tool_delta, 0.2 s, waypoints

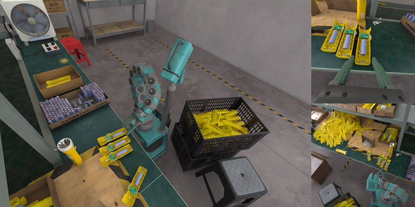R -126 806 516, -65 56 -51, -62 -1 79, 56. Camera 829, 7 72 69, 100 -9 0

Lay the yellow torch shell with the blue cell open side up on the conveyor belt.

R500501500500500500460
